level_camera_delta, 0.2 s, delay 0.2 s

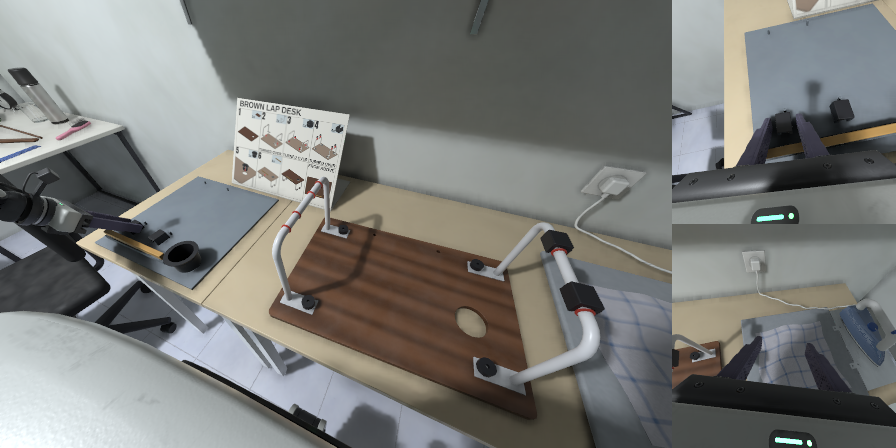R 583 223 116, 44 76 48, 73 0 -68, 80. L -612 470 472, 28 79 54, 89 0 -46, 45. Base. Head 22 45. Camera 502, 0 70 71, 100 0 0

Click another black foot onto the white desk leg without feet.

L500500500500500500455 B500500500 E500500
